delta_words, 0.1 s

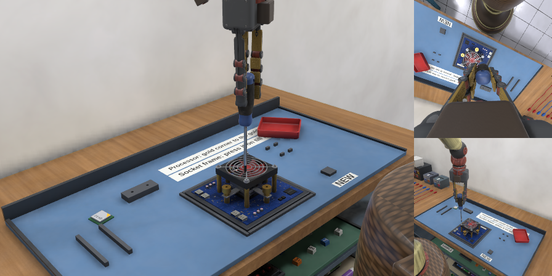R 55 322 858, -1 100 0, -37 0 -93, 31. Camera 596, -2 43 90, 100 4 0

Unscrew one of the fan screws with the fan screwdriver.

R right 1 down 6 near 1 cw 5 close 9
